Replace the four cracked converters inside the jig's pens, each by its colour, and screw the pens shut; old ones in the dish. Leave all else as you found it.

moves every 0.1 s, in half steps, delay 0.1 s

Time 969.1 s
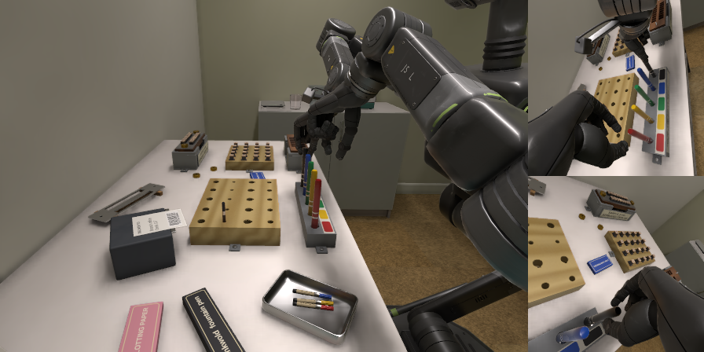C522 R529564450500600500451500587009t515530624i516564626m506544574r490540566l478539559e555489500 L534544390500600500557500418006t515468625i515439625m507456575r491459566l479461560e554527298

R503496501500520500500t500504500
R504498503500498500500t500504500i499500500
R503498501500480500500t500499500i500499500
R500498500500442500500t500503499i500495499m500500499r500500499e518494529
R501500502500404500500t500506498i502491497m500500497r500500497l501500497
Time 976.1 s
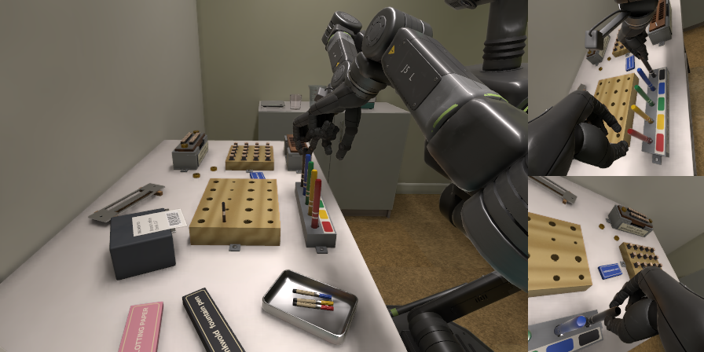C522 R529564450500600500418500558002t515534624i516558626m507544570r490540562l479539556e562486507 L534544390500600500557500417006t515468625i515439625m507456575r491459566l479461560e554527298

R503498501498388501500m500500497r500500497l500500498
R503498501500394500500
R502498499500402500500m500500497r500501497l500501498e566546566
R502498499498412501500
R501498502497418499500 L502498499
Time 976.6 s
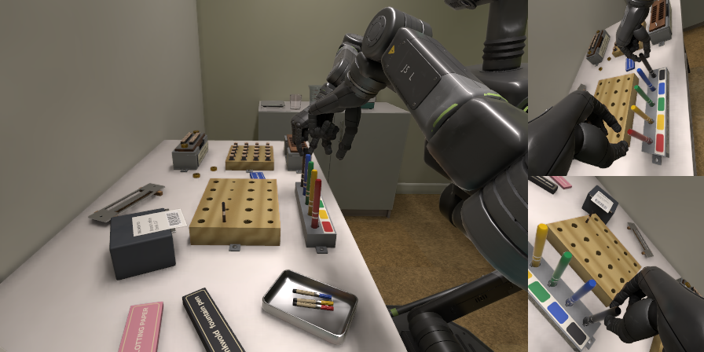C522 R529564450500600501404501473002t515534624i516558626m507544567r491540559l479540553e580499531 L534544390500600500557500418006t515468625i515439625m507456575r491459566l479461560e554527298

R500498500499420498500m500501497r499501499l500501499
R500496500500420500500e500540513
R500496500498422501500
R501498502498418501500r500501499l500501499
R502498499500412500500
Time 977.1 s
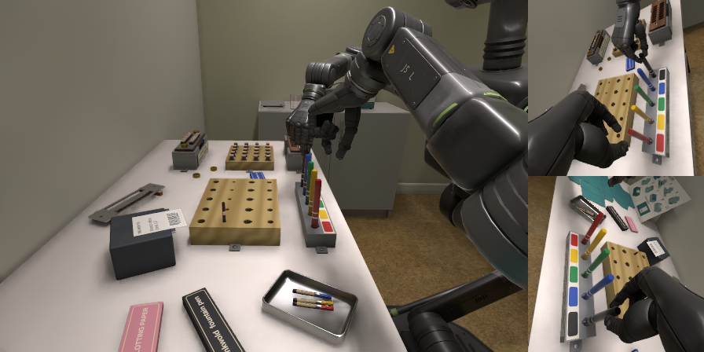C522 R529564450500600500451500413003t515534624i516558626m507545563r490541557l479541551e583508536 L534544390500600500557500418006t515468625i515439625m507456575r491459566l479461560e554527298

R502498499500404500500
R502498499500394500500
R500498500500386500500e423508448
R501498497501384502500
R501496497501384502500e420500427
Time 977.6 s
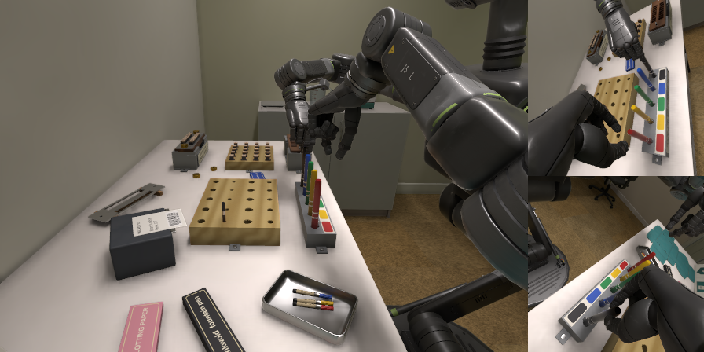C522 R529564450500600500536500407003t515534624i516559626m507545562r490542556l478542551e569513528 L534544390500600500557500418006t515468625i515439625m507456575r491459566l479461560e554527298

R502498499501382502500
R500498500503380501500e431494418
R500498500503382501500
R500496500503396501500t500506499i501493498r500501500e457482432
R502498499503440501500t500501500i500498500r500501500
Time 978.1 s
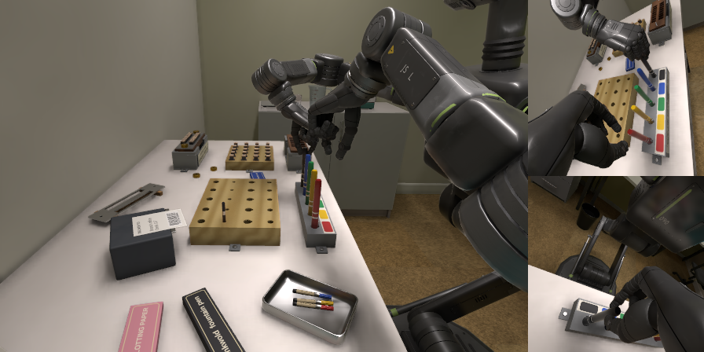C522 R529564450500600499596500473003t516534624i516559626m507545562r490542556l478542551e551513510 L534544390500600500557500418006t515468625i515439625m507456575r491459566l479461560e554527298

R503498501503494501500t500499500i500501500r500499500
R501498502501554502500t500499500i500501500r500499500e516498525
R501498502501596502500t500498499i500502499
R501498502501616502500t500498500i500503500e553498570
R503498501500616500500t500497500i500503500
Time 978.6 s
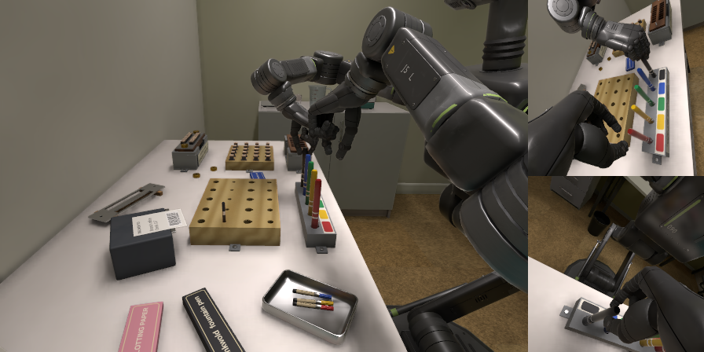C522 R529564450500600500597500475006t516533624i516561626m507545562r490542556l478542551e552511511 L534544390500600500557500417006t515468625i515439625m507456575r491459566l479461560e554527298

R503498501500618500500t500499500e573498576
R503498501500618500500m500500502r500499504l500500503
R503498501498618501500i499501499m500497505l500499503e584492567
R502498499499614503500i499500499m500497507r500499507l501498506
R502496499499606503500t499499500m500500506l500499503e571476538
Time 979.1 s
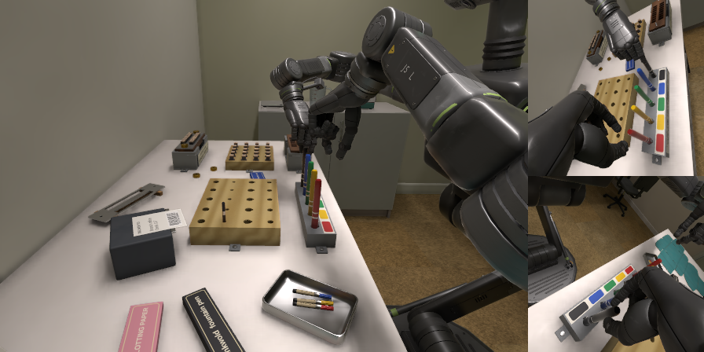C522 R529564450501600501528501404009t516531624i516564626m507545564r490541559l478541553e570511529 L534544390500600500557500418006t515468625i515439625m507456575r491459566l479461560e554527298

R502498499498596501500m500500504r500500504
R502498499498586501500l500500502
R504498498500582500500m499500502r500500502e529470506
R504498498500578500500m499500502
R504498498500578500500m500500502l500500502e499486494
